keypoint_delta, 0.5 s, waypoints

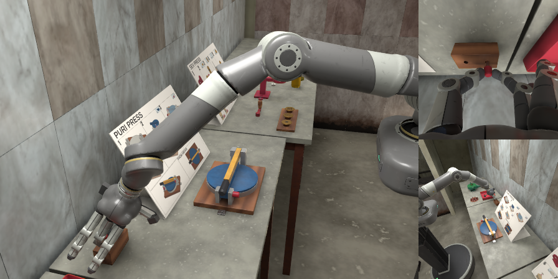R -290 701 806, -47 88 9, -29 -5 -96, 11, tips 0 -18 174, 30 107 171, 0 16 177, -30 106 171. Base. Camera 784, -1 46 89, 100 1 0

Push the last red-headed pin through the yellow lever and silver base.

R504462503497500490504501512t500525488i500496502m500462479r500493504 B500500500
